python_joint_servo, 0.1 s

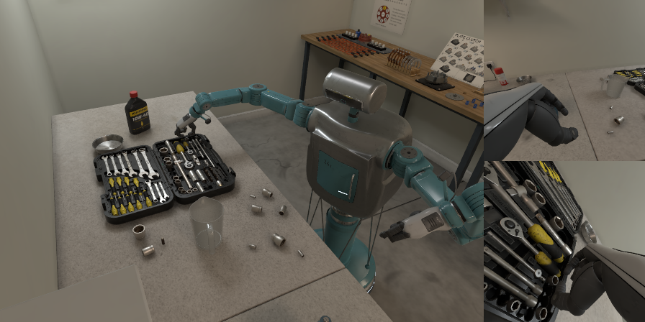R joints 115 94 -99 81 67 -61 12, 451 -707 900, -15 -22 -96, 91 -42 -4, 8, tips 18 30 107, 18 64 107, 7 44 74. L joints 86 62 -16 81 97 -101 27, 519 394 1143, -6 -61 -79, -100 9 0, 17, tips 15 -24 124, 15 -70 126, 7 -43 74. Torso joints 193. Base. Camera 1230 618 1807, -54 -62 -57, -76 65 1
right.servo_j([2.005, 1.634, -1.727, 1.413, 1.167, -1.072, 0.213])
right.gripper.move(0.008)
right.move_thumb(0.018, 0.030, 0.107)
right.move_index(0.018, 0.064, 0.107)
right.move_middle(0.007, 0.044, 0.074)
left.servo_j([1.499, 1.085, -0.278, 1.408, 1.684, -1.766, 0.468])
left.gripper.move(0.017)
left.move_thumb(0.015, -0.024, 0.124)
left.move_index(0.015, -0.070, 0.126)
left.move_middle(0.007, -0.043, 0.074)
torso.move(0.193)
base.move(0.000, 0.000, 0.000)

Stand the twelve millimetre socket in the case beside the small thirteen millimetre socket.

right.servo_j([2.029, 1.662, -1.672, 1.414, 1.141, -1.138, 0.163])
right.gripper.move(0.009)
right.move_thumb(0.018, 0.028, 0.107)
right.move_index(0.017, 0.066, 0.107)
left.servo_j([1.499, 1.085, -0.277, 1.409, 1.684, -1.766, 0.468])
left.gripper.move(0.016)
left.move_thumb(0.015, -0.025, 0.124)
left.move_index(0.015, -0.069, 0.126)
